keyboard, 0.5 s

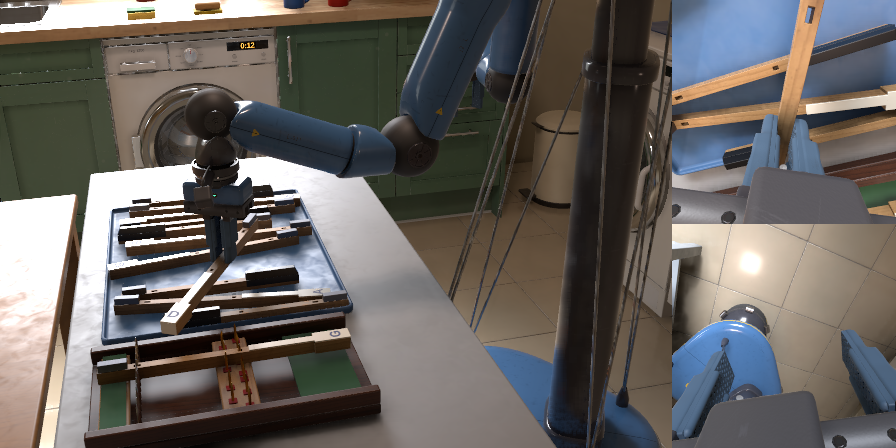R 319 602 1985, 0 100 0, 71 0 70, 94. L -188 561 1106, 0 100 1, 97 0 -25, 12. Base. Camera 658, -1 42 91, 100 2 0

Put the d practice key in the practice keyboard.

L> d3 f1 s60 q30 x12
